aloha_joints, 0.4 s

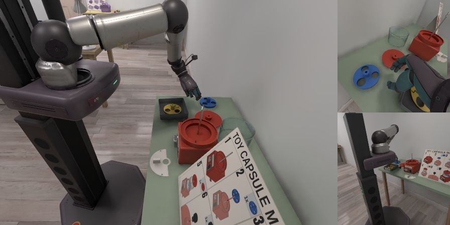R joints -37 81 43 75 83 -80 0, 447 425 802, 35 22 -91, 52 -85 0, 35, tips 15 22 124, 24 71 125, 6 72 126, -10 40 66, -21 39 60. Torso joints 745. Base. Camera 454 -388 1293, -15 77 -61, 98 22 3
[-0.644, 1.410, 0.747, 1.309, 1.457, -1.404, -0.002, 0.37, 0.015, 0.022, 0.124, 0.024, 0.071, 0.125, 0.006, 0.072, 0.126, -0.010, 0.040, 0.066, -0.021, 0.039, 0.060, 0.745, 0.000, 0.000, 0.000]

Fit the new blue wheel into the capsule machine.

[-0.701, 1.512, 0.735, 0.948, 1.451, -1.355, -0.218, 0.37, 0.015, 0.022, 0.124, 0.024, 0.072, 0.125, 0.006, 0.072, 0.126, -0.010, 0.040, 0.066, -0.021, 0.039, 0.060, 0.745, 0.000, 0.000, 0.000]
